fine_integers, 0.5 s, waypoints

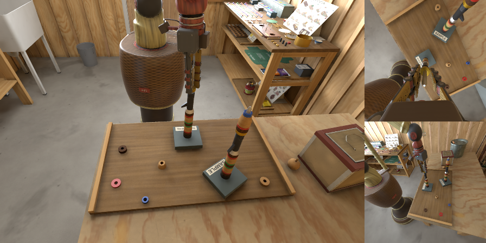R 487 279 278, 0 7 -100, 98 -18 -1, 27. Camera 1019 332 622, -72 -10 -69, -18 98 4
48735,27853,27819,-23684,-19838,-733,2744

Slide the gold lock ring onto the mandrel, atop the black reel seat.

48764,27716,26957,-23720,-19869,-807,3860
